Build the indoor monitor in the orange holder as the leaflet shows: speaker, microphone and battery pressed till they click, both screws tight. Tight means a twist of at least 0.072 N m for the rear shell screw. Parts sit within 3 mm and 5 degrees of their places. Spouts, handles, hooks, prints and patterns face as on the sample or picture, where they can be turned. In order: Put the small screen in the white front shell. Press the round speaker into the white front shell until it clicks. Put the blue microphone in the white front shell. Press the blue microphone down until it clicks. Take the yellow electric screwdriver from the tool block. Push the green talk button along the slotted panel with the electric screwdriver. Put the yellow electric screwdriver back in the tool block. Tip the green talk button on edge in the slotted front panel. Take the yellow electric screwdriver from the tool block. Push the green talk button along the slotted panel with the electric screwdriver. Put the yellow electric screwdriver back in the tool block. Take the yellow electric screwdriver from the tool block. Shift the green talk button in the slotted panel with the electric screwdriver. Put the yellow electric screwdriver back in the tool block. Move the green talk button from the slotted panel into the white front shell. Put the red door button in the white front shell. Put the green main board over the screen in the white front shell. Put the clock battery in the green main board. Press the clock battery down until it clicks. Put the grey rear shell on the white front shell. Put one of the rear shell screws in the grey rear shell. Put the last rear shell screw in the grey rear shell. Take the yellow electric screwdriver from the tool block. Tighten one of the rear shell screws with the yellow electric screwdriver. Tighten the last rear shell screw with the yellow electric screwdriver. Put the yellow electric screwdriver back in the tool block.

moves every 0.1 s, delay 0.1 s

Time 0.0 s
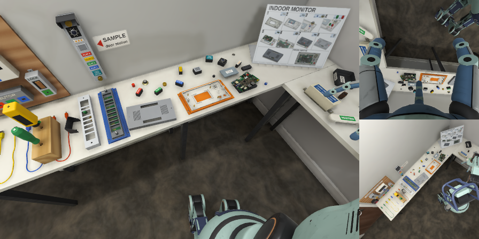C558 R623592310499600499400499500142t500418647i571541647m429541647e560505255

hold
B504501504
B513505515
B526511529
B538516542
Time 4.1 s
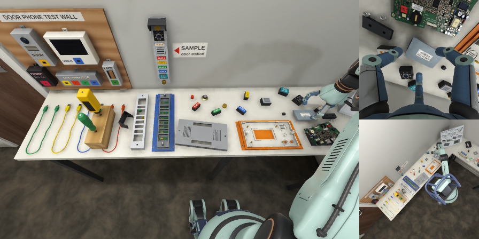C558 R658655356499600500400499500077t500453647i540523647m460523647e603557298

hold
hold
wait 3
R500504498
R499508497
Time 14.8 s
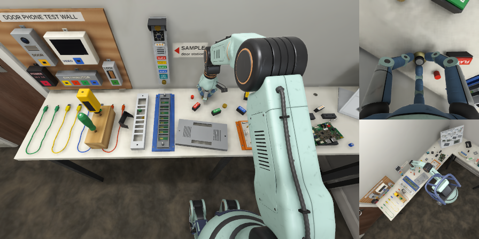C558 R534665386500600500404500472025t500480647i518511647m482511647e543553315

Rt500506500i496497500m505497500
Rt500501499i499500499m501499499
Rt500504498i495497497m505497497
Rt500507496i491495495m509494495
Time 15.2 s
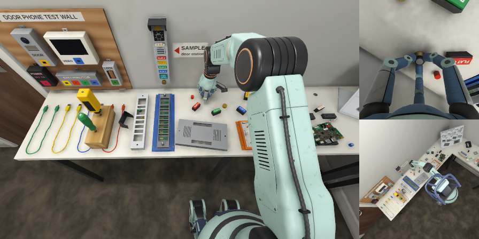C558 R534665386500600500404500472019t500484647i516509647m485509647e543553315

Rt500509495i489493494m512493493
Rt500509496m511493494
Ri489494495
hold
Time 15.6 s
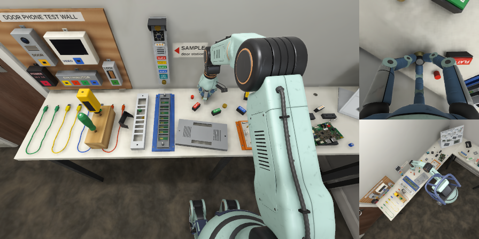C558 R534665386500600500404500472016t500485646i515508646m486508646e543553315

hold
R500494500
R500488500
R502478499
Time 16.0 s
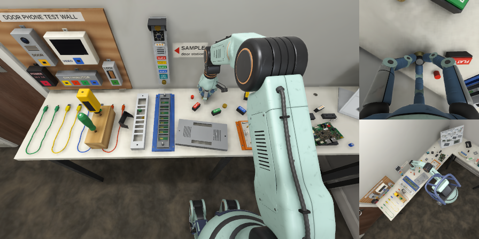C559 R534663386500600500404500472016t500485646i515508646m486508646e543552314

R507470496500499500500
R522473489500497500500
R537483481499496500500
R545493477499496500500
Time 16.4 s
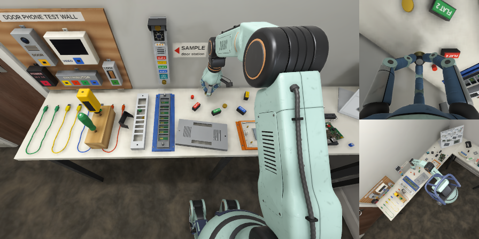C558 R541652383500600501405500470016t500485646i515508646m486508646e547542308

R547498475500495500500
R548500475500495499500
R548500475500495499500
R548500475499495499500
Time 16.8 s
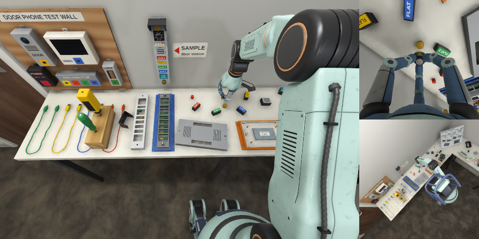C558 R561651372500600501407500463016t500485646i515508646m486508646e557534302

R549500475499495499500
R549500475500495500500
R549500475500495500500
R549500475500495499500
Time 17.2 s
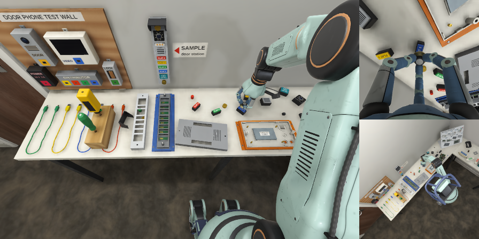C558 R582651361499600501410500456016t500485646i515508646m486508646e566530297

R549500475499495499500
R548500475499495499500
R548500475500495499500
R548501475500496499500
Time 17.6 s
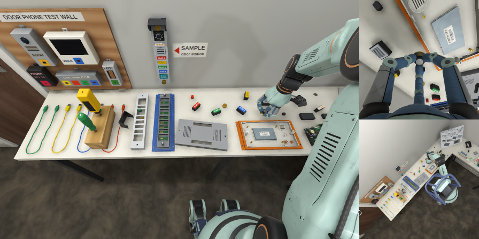C558 R603652349500600500414500449016t500485646i515508646m486508646e575529293

R546504476500496500500
R534514482499496500500
R523522489
R511521495500499499500
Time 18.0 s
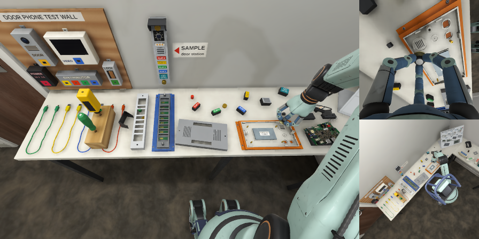C558 R620656340499600500417499444016t500485646i515508646m486508646e584532292

R504515498
R500507499
R499502500
hold
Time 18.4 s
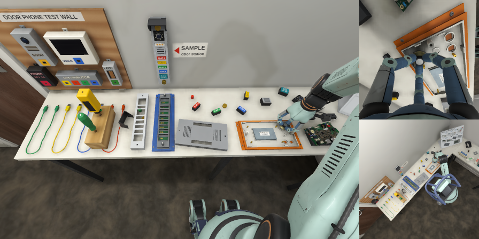C558 R622661339500600500417500444016t500485646i515508646m486508646e585534293

hold
hold
R499502501
R499505501
R499505500
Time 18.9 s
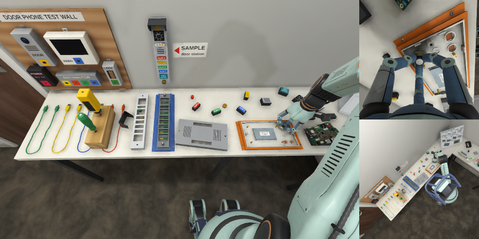C558 R622662340500600500417500444016t500485646i515508646m486508646e585535294

R500504500
hold
R500501500
hold
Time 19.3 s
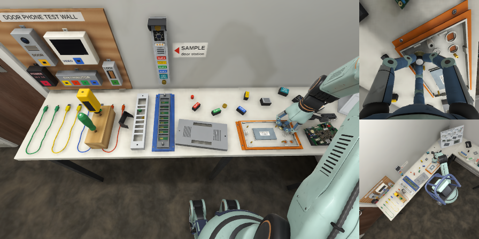C558 R622663340500600500417500444016t500485646i515508646m486508646e585535294

hold
R500504500
R500507500
R500510500m510495495
R500514500
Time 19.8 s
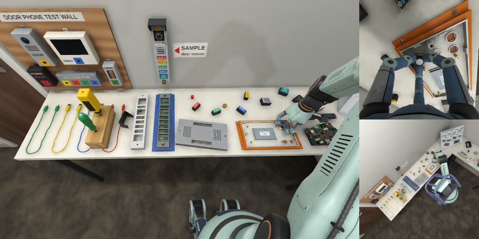C558 R622663340500600500417500444016t500485646i515508646m486508646e586536295

R500517500m511494495
R500519500
hold
R500519500
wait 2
R499514500
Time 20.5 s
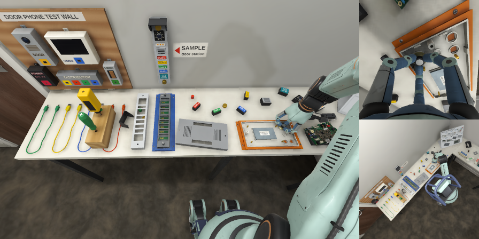C558 R623663340500600501417501444017t500485646i515509645m486509645e586536296

R499510500
R500505500
R500501500t500506497i492495497m508495497
R499501500t500502499i497498499m503498499
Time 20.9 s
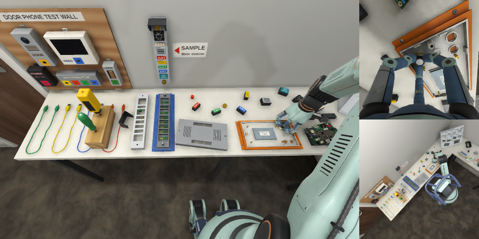C558 R622663340500600500417500444016t500485646i515509646m486508646e586535294

Rt500499500i501500499m499500499
Rt500497500i503502499m497502499
R500501500t500497500
Ri502502500
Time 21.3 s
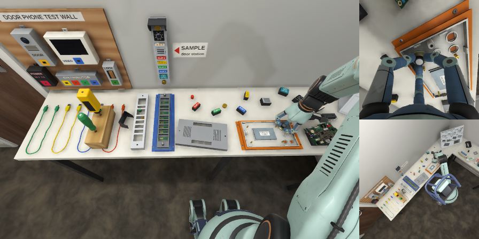C558 R622663340500600500417500444022t500481647i517510645m484510645e585536294

Rt500497500i500500501
Ri500500501m499501501
Rt500498500i500500501m498501501
Ri501501501
Rt500499500
R500499500m499500501
R500495500
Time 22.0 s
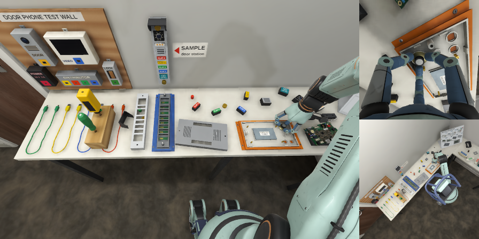C558 R622663340500600500417500444028t500478647i519511647m481511646e585535294

R500489500
R501479499500501500500
R505472498500503500500t500501500i499499500m501499500
R517475494500508500500t500504499i495497498m505497498
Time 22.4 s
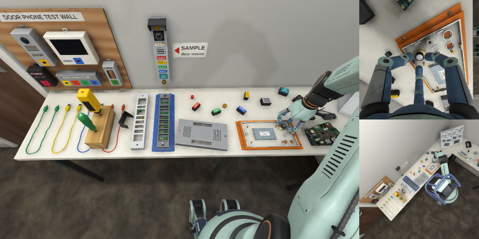C558 R623655339500600501416500446028t500478647i519511647m481511647e584531291

R530482490500513500500t500501500i499500500m501500500
R537491488500517500500t500503499i496498498m504498498
R538498488499518500500t500500501i501501501m499500501
R538500488499518500500m499500501
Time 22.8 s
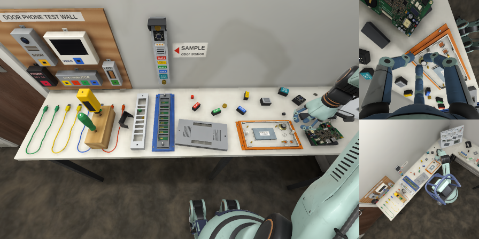C558 R635650335500600501407500463021t500481646i516509645m484509646e587530288

R539500488500519500500i502501501
R539500487500519500500
R538501487500518500500
R537501488500518500500
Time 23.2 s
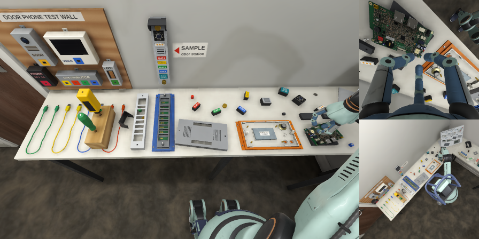C558 R654650329500600500400500494024t500480647i517510646m483510647e599536286

R538500489500518500500
R538500488500518499500
R538500487500518499500
R538500487500518500500
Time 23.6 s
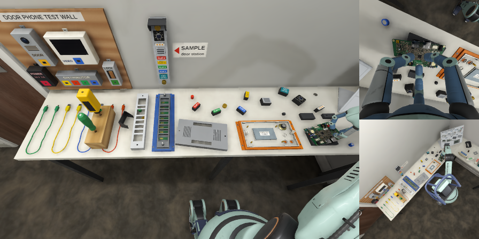C558 R668650324500600500402500518024t500480647i517510647m483510647e605541284

R538500488500518500500
R538502488500518499500
R537505488500518499500
R528513491500514500500
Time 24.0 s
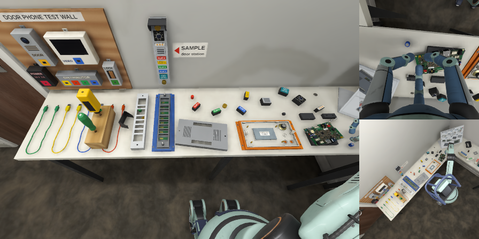C558 R687651318500600500412500547024t500480647i517510647m483510647e618552280

R520521494500509500500
R511520497500504499500
R503514499500502499500
R500507501
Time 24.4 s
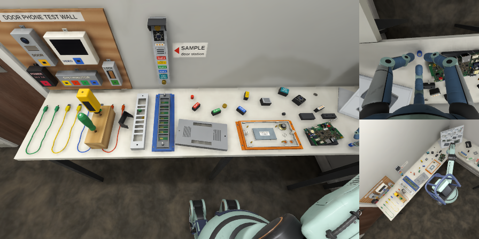C558 R692659316500600500417500555024t500480647i517510646m483510647e622560280

hold
hold
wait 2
R499503500
R499507500
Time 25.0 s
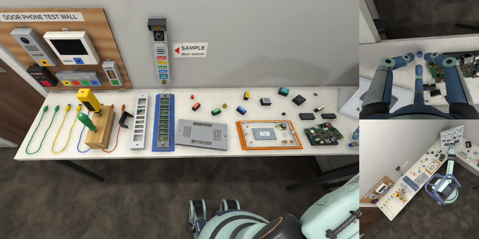C558 R692660316500600500417500555024t500480647i517510647m483510647e622560280

R499511500
R500513500
R500511500
R500508500
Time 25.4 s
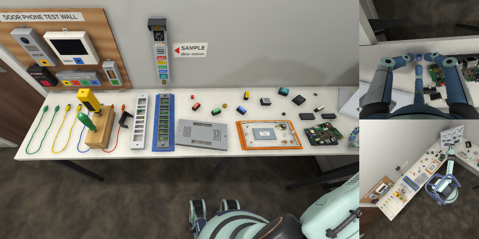C558 R692664316500600500417500555024t500480647i517510646m483510647e623562281

hold
hold
R500500499t500506500i496497500m505497500
hold
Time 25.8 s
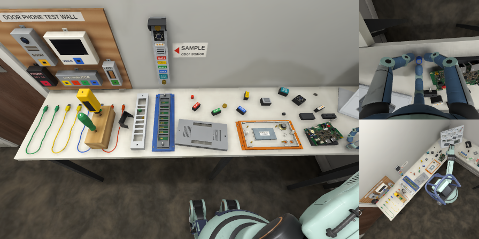C558 R692666316500600500417500555024t500480647i517510647m483510647e623563281

R500500500t500506500i496497500m505497500
Rt500506500i495498500m505497500
Rt500506499i496498500m505497499
Rt500501499i495498500m501499499
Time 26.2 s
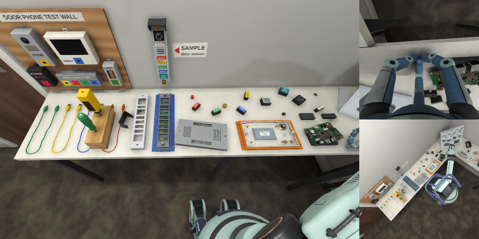C558 R692666316500600500417500555011t500488648i513507647m488507648e623563281

Rt500504498i496497498m506497497
Rt500508496i492495495m510494494
hold
hold
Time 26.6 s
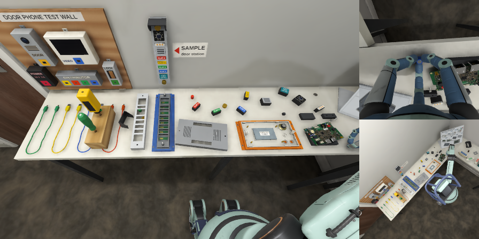C558 R692666316500600500417500555009t500488647i511507647m488506647e623563281

R500495500
R500488500
R499478500t500507497
R495470501500501500500
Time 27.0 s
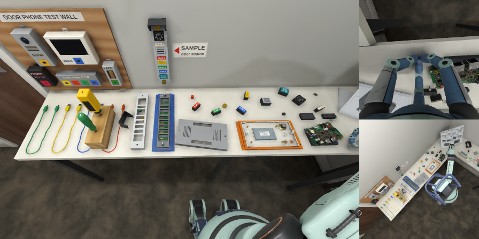C558 R692663316500600500417500555009t500489647i511507647m489506647e623562281

R480472503500505500500
R463479506500509501500
R453489508500511501500
R449496510500512500500t500508496i491494494m511494494
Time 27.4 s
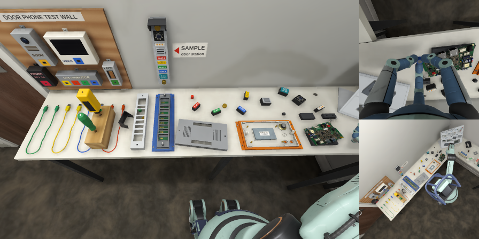C558 R683652318500600500421500561009t500489647i511507647m489506647e616549281

R448500509500513500500t500509496i490493494m512494494
R447500509500513501500t500508496i491494495m511495495
R447500509500512501500t500507496i492495495m510495495
R448500509500512501500t500508496i491494495m511494494
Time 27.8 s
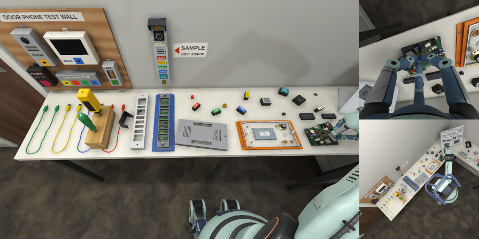C558 R661651322500600500434500575009t500489647i511507646m489506647e602537283

R448500509500512501500t500507497i492495496m509495495
R448501509500513501500t500508496i491494494m511494494
R448502509500513501500i490494494m512493494
R452505509500511501500t500509495i489493493m512493493
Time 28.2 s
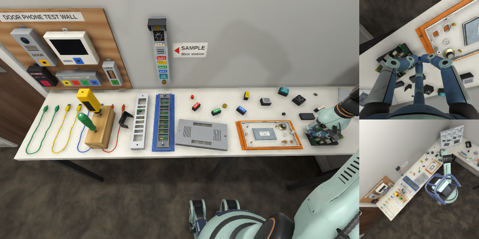C558 R635652326500600500451500587009t500489647i512507646m489506647e587528285

R464515506500508501500t500509496i489493494
R478524504500505501500t500508496i491494495m510494494
R491522502500503501500t500507497i492495496m509495495
R498515501t500506497
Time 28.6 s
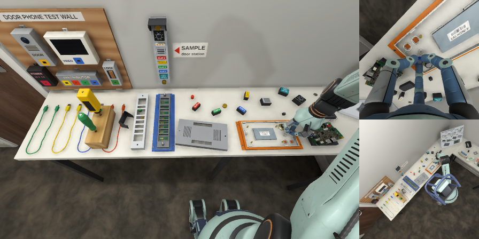C558 R621659329500600500461500592009t500489647i512506646m489506647e584529289

R500508500
R500502500
hold
hold
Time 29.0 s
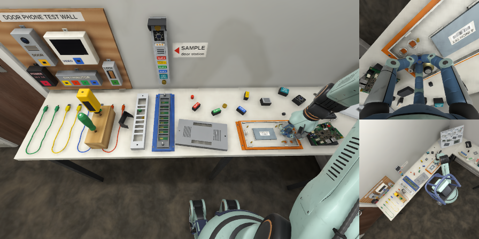C558 R621662329500600500462500592009t500489647i512507646m489506647e585531289

hold
R500503499
R501505499
R501506499
R500505500
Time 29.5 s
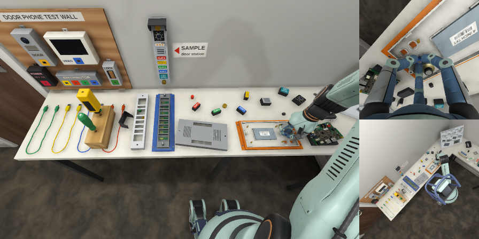C558 R621663329499600500462500592009t500489647i512507646m489506647e585531290

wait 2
Rt500505498i493496497m507496497
Rt500502499i498499499m502499499
Rt500499500i501501500m499501500
Rt500497500i503502500m497502500
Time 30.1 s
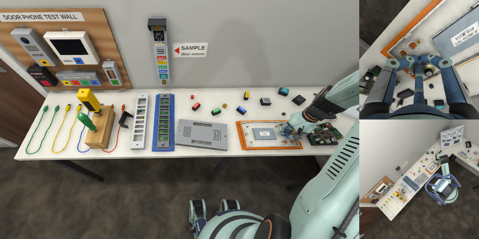C558 R621664329500600500462500592011t500488647i512507647m488507647e586532290

Rt500497500
Ri502501500
Rt500498500i500499500
Ri499500500
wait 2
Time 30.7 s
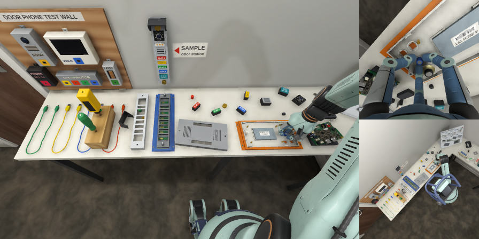C558 R621664329499600500462500592016t500484647i514508646m486508647e586532290

R500496500
R500493500
R500492500
R499492500500500499500
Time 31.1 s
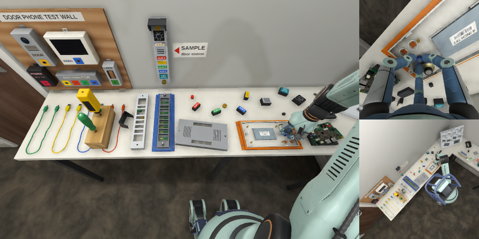C558 R621662329500600500462500592016t500484647i514508646m486508647e585530289

hold
hold
hold
Rt500506500i496498501m505497500
Ri496498501
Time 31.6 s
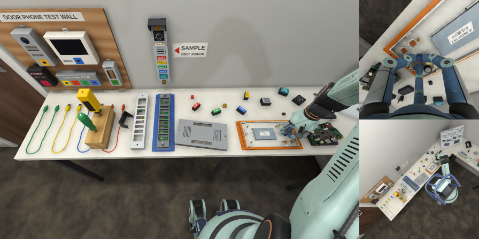C558 R621660329500600500462500592016t500484647i514508646m486508647e584529289

Rt500506500i495497500m505497500
Rt500506499i494496499m506497499
Rt500506499i494496499m506497499
Rt500505500i495497500m505497500
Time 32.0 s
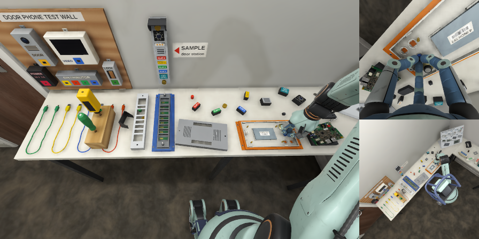C558 R621660329500600500462500592001t500492647i508505647m492505647e584529289

R500501500t500503499i496498498m504498498
R500504500t500504498i495497497m505497497
R500507500t500505498m506496497
R500510500
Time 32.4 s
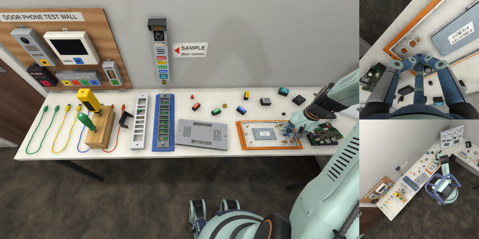C558 R621661329500600500462500592000t500493647i507504647m493504647e585530289

R500513500
R500516500t500504498
R500517500
hold
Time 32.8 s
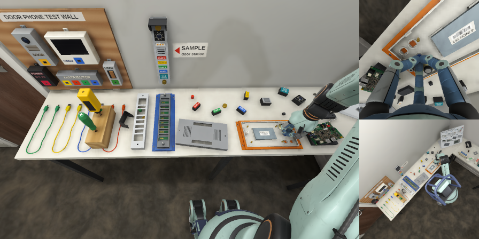C558 R622661330501600501462500592000t500493647i507504647m493504647e585530290

hold
R500513499
R500508499
R500498499
R500487499
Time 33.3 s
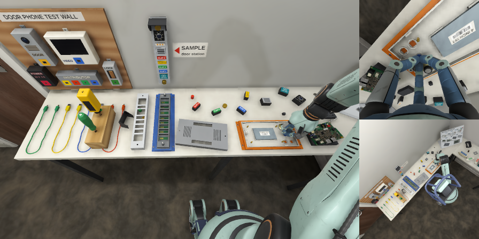C558 R621661329500600500462500592000t500493647i507504647m493504648e584530289

R500477500m505497497
R500475500
R500480500t500495500i503501500m497501499
R500488500t500482500i516509500m483509500
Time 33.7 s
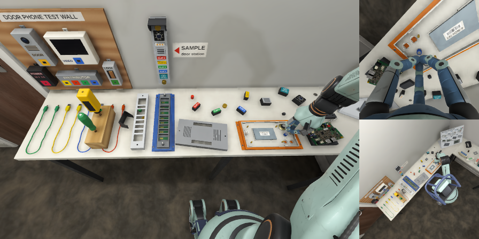C558 R621651329501600500462500592000t500492647i507504647m493504647e581525285

R500495500t500472500i525514500m474515500
Rt500475499i523513499m477514499
Rt500484499
hold
